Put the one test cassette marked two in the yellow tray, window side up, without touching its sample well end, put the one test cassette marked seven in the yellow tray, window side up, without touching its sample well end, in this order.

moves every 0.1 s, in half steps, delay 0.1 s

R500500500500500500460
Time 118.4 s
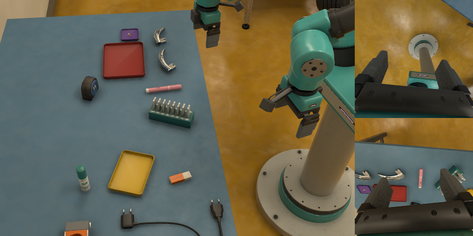C548 R523713534500600500535500406094 L571694427499600500464500593094

R496500495500494503460
R492500491501486504460
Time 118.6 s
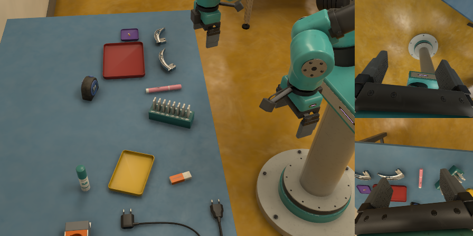C548 R523713534500600500536500407089 L571694427499600500464500593094

R483500480505470509466
R473500468507452515500
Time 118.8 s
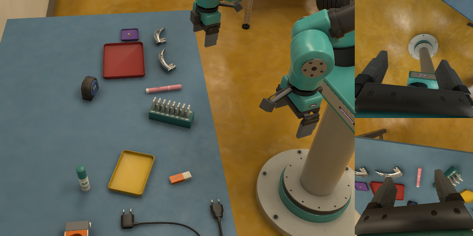C548 R522713533498600501542502409071 L571694427499600500464500593094

R463500455511432520500
R456500446518416522500
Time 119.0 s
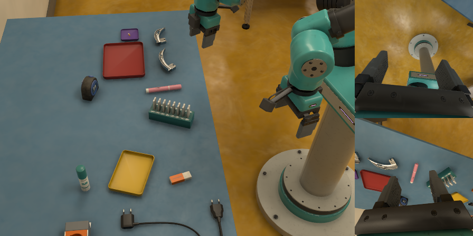C548 R519713528491600503560508421053 L571694427499600500464500593094

R450500440525408524500
R447502435530406524500
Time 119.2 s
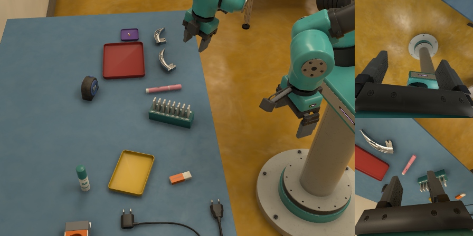C548 R512713521479598507586522453050 L571694427499600500464500593094

R445504434536404522500
R445508434542404520500
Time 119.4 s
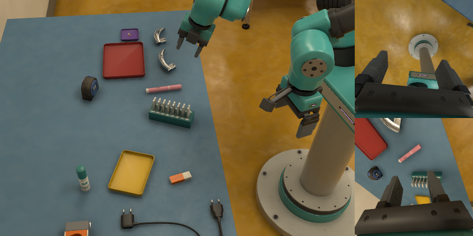C548 R508713515471595510593531480050 L571694427499600500464500593094

R445512434548408520500
R445518434552412519500
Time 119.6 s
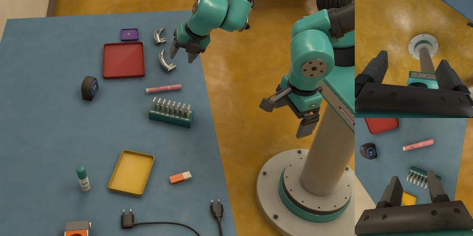C548 R502714508461591513591537519050 L571694427499600500464500593094

R447528435557414515500
R448538437560420513500
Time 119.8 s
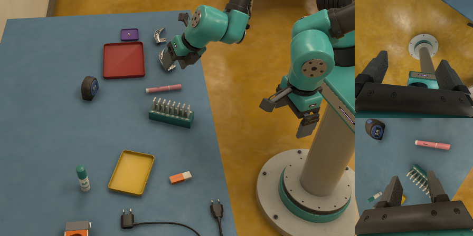C548 R494717500448584517572532562050 L571694427499600500464500593094

R453542443557430513500
R461542452550442511500
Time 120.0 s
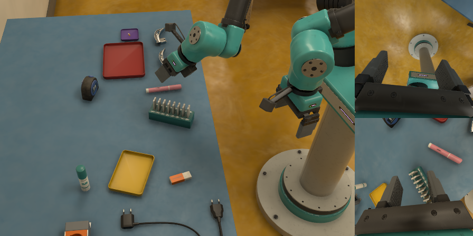C548 R489722493440578519551518584050 L571694427499600500464500593094

R469536466538458508500
R479528478525474505500
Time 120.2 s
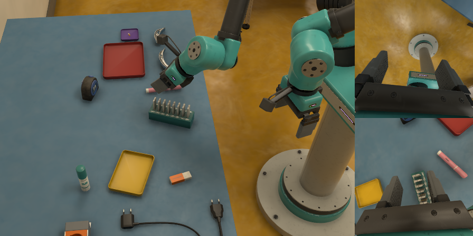C548 R486726489435573520535505593050 L571694427499600500464500593094

R490516490514486504500
hold
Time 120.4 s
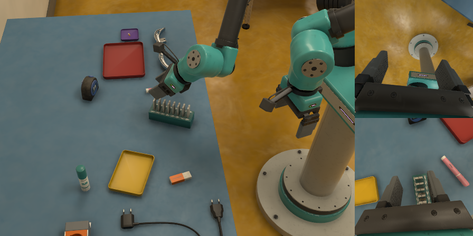C548 R484727488433571521530501595050 L571694427499600500464500593094

hold
hold
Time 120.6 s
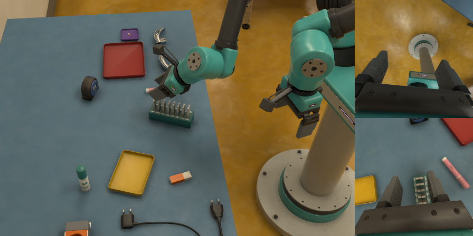C548 R484728488432571521529500596050 L571694427499600500464500593094

R498508501500500500486
R498518504
R498530510
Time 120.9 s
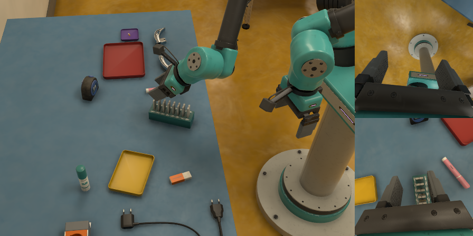C548 R484729488432571521529500596045 L571694427499600500464500593094

R497538513500502500500
R496542511
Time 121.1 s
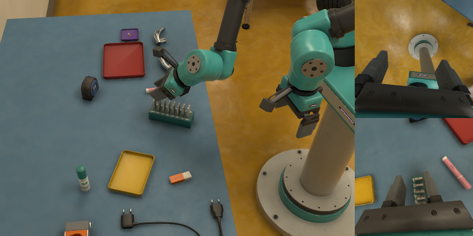C548 R484731489432571521529500596036 L571694427499600500464500593094

R497538505
R498526504
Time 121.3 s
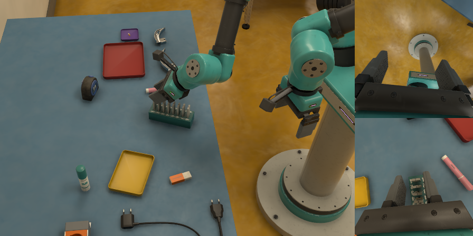C548 R484736490433571521530500595036 L571694427499600500464500593094

R498514501
R500506500
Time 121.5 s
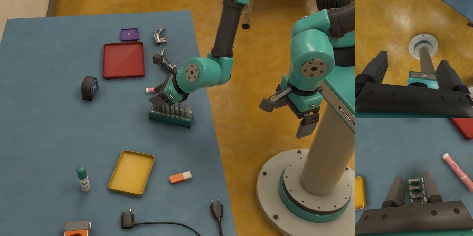C548 R483739490432571521530500595036 L571694427499600500464500593094

hold
hold
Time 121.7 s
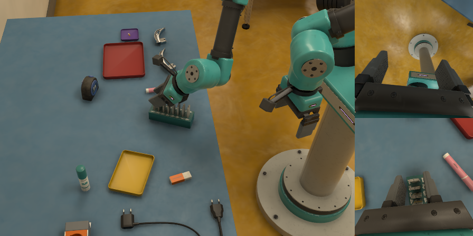C548 R483740490432571521530500595036 L571694427499600500464500593094

R500500500500500500481
hold
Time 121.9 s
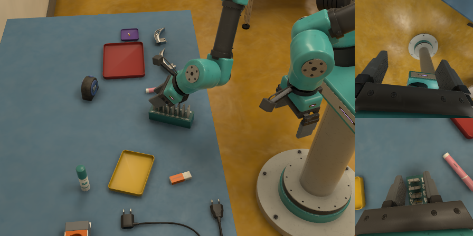C548 R483740490432571521530500595032 L571694427499600500464500593094

hold
hold
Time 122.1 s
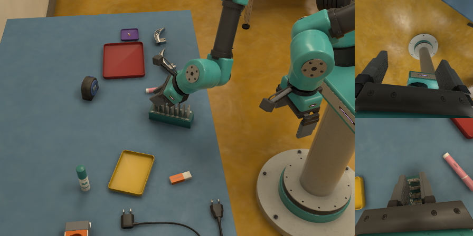C548 R483740490432571521530500595020 L571694427499600500464500593094

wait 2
R500490500500500500497
R500476500
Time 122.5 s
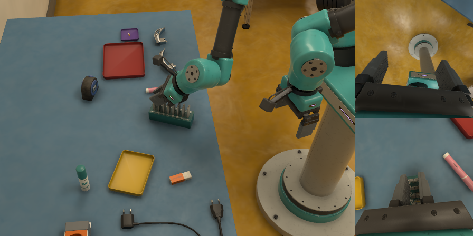C548 R483740490432571521530500595019 L571694427499600500464500593094

R500456500
R499442498
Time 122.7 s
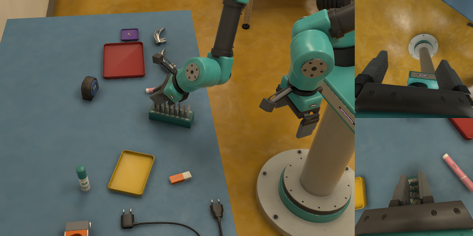C548 R483738490432571521530500595019 L571694427499600500464500593094

R494432487
R489434470
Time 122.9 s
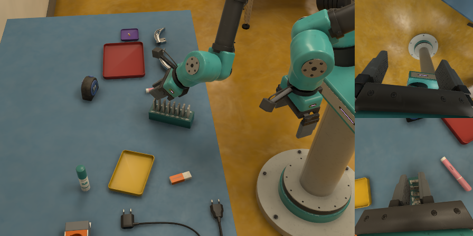C548 R483730490432571521530500595019 L571694427499600500464500593094

R480450447500496500500
R469468422501490502500
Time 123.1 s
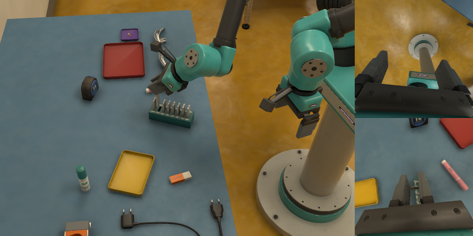C548 R481722486432571521530500596019 L571694427499600500464500593094

R464484406501482504500
R462494397501474507500
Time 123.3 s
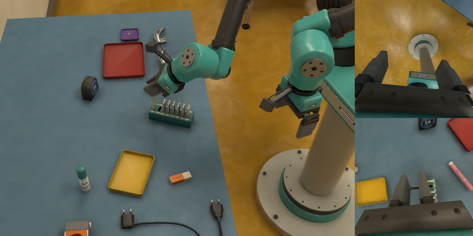C548 R479720479432571519527500596019 L571694427499600500464500593094

R458506395502468509500
R458512395500464510500
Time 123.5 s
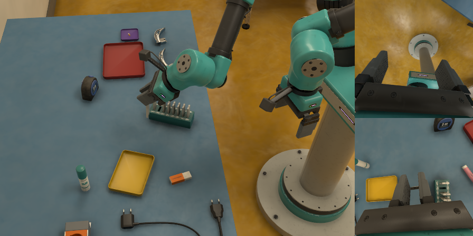C548 R474720468429569513518500598019 L571694427499600500464500593094

R460518395499462508500
R462522397499462508500
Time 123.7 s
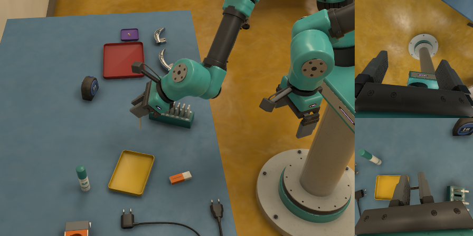C548 R469721454425566501501500600019 L571694427499600500464500593094

R462530397498464510500
R464536400498464510500
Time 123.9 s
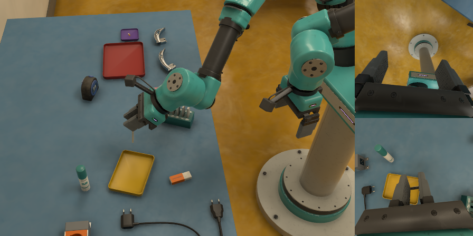C548 R465723446424565494491500600019 L571694427499600500464500593094

R466542409498466510500
R470544419496470508500
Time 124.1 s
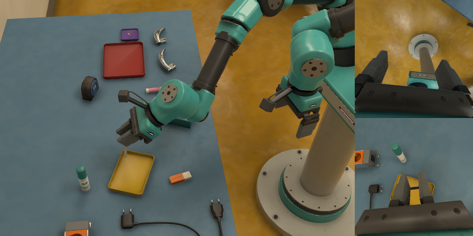C548 R461728433424562481475500597019 L571694427499600500464500593094

R477538441497478505500
R485526463498486504500
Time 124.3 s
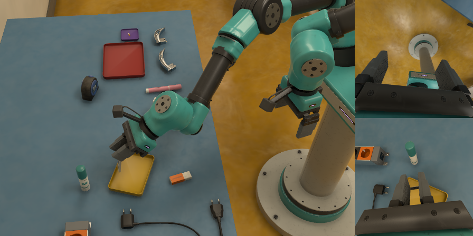C548 R457733425425560473466500594019 L571694427499600500464500593094

R492514484
hold
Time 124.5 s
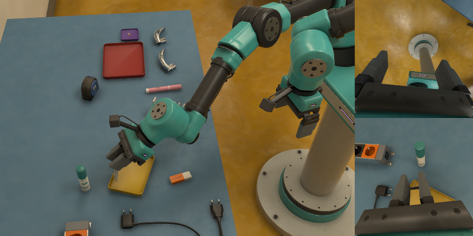C548 R456735422425559470463500593019 L571694427499600500464500593094

hold
hold
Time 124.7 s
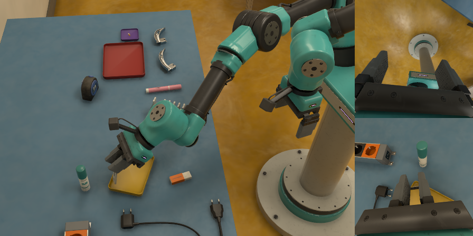C548 R456735421425559469462500593019 L571694427499600500464500593094

R501508502497500505500
R505516503496500511500
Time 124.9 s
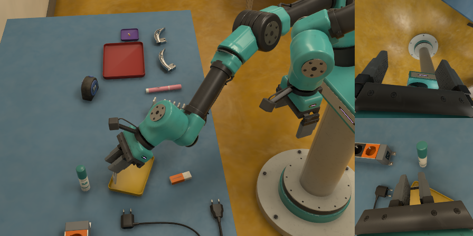C548 R456735421425558469462500593019 L571694427499600500464500593094

R508520506494500515500
R511520504492500519500
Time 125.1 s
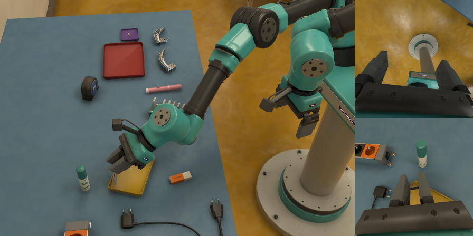C548 R457738422421552468462499593019 L571694427499600500464500593094

R519520508
R530520511499498498500
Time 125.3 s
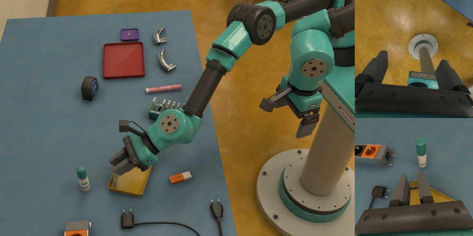C548 R458739423418548467463499593019 L571694427499600500464500593094

R535522515504498486500
R535532515511500475500
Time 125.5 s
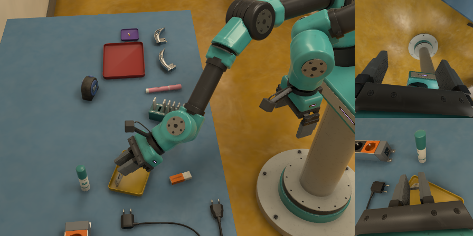C548 R462741424419549467462500592020 L571694427499600500464500593094

R531540513513500469500
R525544511513500469500
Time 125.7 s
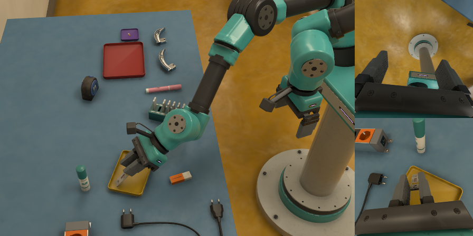C548 R466746426427561470462500592020 L571694427499600500464500593094

R518542509512502474500
R514538504508502481500
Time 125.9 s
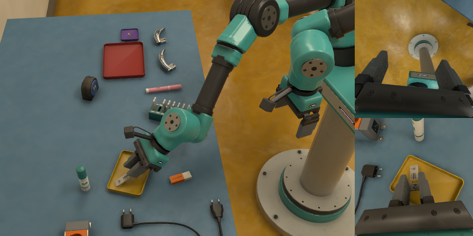C548 R468750427432568472462500592020 L571694427499600500464500593094

R507528502505500488500
R504520502504500492500
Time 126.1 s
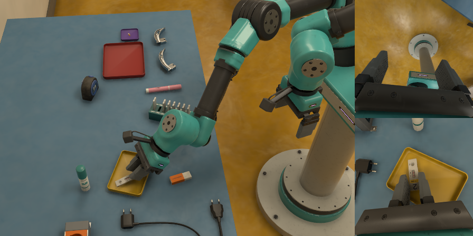C548 R469754427437573474462500593020 L571694427499600500464500593094

R503510500502500496510
R500504500502500499508
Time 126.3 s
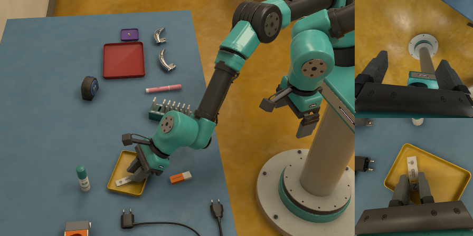C548 R469755427438574474462500593020 L571694427499600500464500593094

hold
hold
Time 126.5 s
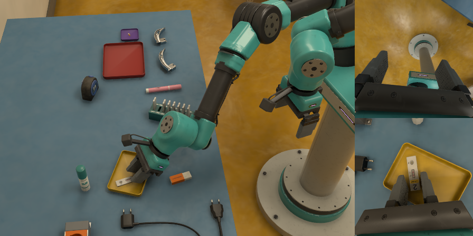C548 R469755427438574475462500593028 L571694427499600500464500593094

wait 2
R501490502
R503478503
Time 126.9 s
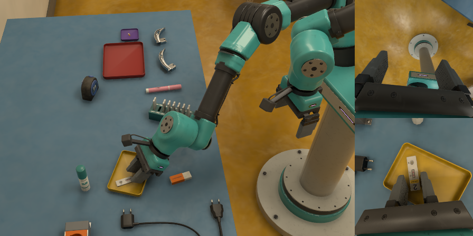C548 R469755427438574475462500593028 L571694427499600500464500593094

R506456511500502500500
R513438523500506500500
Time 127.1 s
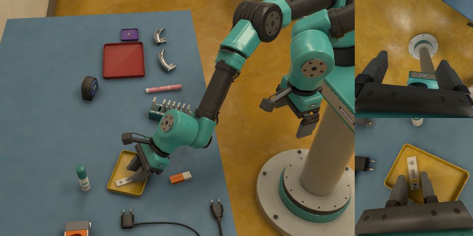C548 R470753427438574475462500593028 L571694427499600500464500593094

R525426547498516501500
R537430568498524501508
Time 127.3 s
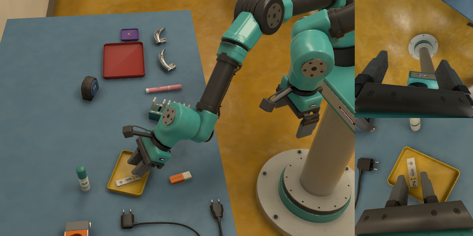C548 R471746430437574476464500593028 L571694427499600500464500593094

R546442584500532500500
R551456593500536500500
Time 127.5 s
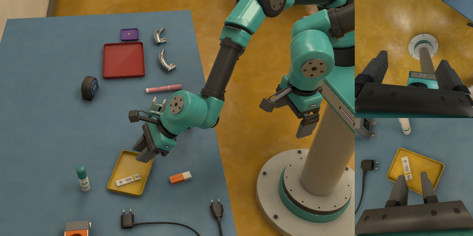C548 R476737439434573483475500597034 L571694427499600500464500593094

R554468600500538503500
R555478602501538502500
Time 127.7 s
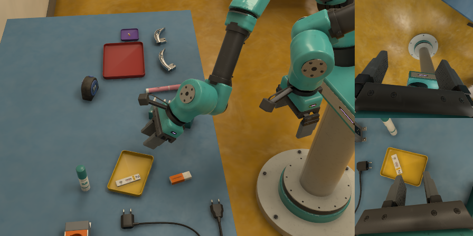C548 R482732449432573492489501599036 L571694427499600500464500593094

R557488604501538502500
R558494605501538502500
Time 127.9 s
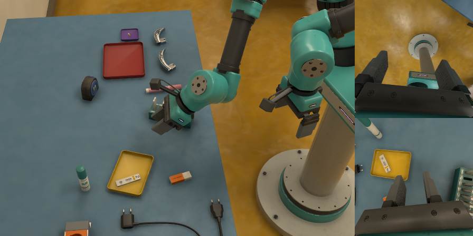C548 R488730460431572501503501600036 L571694427499600500464500593094

R556502599501536502500
R552508592501532502500
